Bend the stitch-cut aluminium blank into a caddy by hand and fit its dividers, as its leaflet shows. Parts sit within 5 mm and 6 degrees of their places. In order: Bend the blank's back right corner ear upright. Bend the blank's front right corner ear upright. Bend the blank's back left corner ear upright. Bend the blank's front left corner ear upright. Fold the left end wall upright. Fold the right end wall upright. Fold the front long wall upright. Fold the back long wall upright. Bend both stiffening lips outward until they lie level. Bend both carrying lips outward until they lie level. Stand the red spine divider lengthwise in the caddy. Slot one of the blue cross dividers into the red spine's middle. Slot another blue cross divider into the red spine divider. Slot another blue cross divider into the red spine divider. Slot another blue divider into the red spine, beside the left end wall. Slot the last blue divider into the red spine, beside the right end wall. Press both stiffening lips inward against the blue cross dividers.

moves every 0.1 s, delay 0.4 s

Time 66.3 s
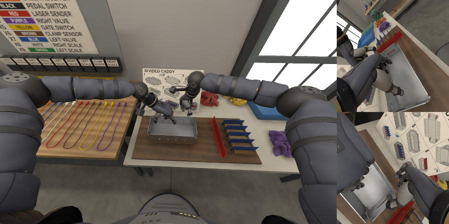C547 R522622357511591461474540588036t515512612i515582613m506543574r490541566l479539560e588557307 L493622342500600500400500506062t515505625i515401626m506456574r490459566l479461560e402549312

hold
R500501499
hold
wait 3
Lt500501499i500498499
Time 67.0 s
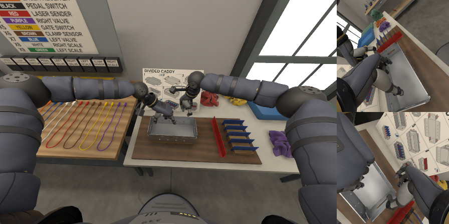C547 R522622356511591461474541588036t515512612i515582613m506543574r490541566l479539560e588557307 L492623342500600500400500506062t515505625i515401626m506456574r490459566l479461560e402549312

Lt500504499i500496499
Lt500506499i500494498
Lt500506499i500493498
hold
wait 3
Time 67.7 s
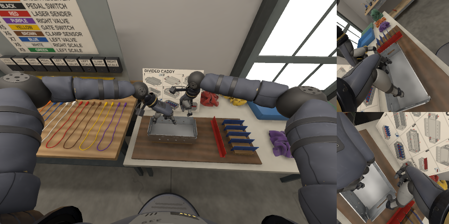C547 R522622356511591461474541588036t515512612i515582613m506543574r490541566l479539560e588557307 L492623342500600500400500506068t515510623i515398625m506456574r490459566l479461560e402549313

Rt501499500i500501501
Rt501495506i499506507
Rt502487511i500515511
Rt500481510i500520508
Rt498483505i501516503
Rt500489501
Rt500496500
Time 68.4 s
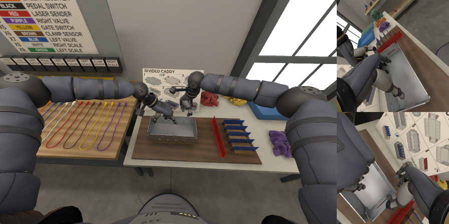C547 R522622356511591461474541588038t515511614i515584616m506543574r490541566l479539560e588557307 L492623342500600500400500506072t515512623i515394624m506456574r490459566l479461560e402549313

Rt500498499
hold
R500500501499500500500t499508501i500492502 L499500498502496498500t500492502i500508502
R500500502497502499500t500516501i500488502 L497500496504490495500t500488502i500511502
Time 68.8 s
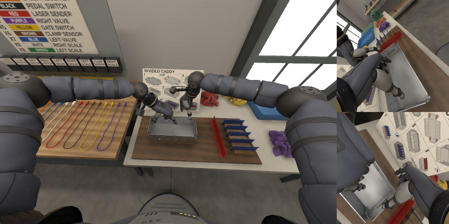C547 R522622356511591461474541588070t515490623i515606624m506543574r490541566l479539560e588557307 L492623342500600500400500506072t515512623i515394624m506456574r490459566l479461560e402549313

R500500502495504499500t500517501i500489501 L495499494506485493500t500488501i500511501
R499500502494504499500t500513500i500488500 L494500493507484492500t500489500i500511500
R500500502495503499500t500513500i500489500 L495500493506485492500t500491499i500510499e492479491
R500500503496503499500t500514500i500488500 L497500493504488493500t500489500i500511500e490493492
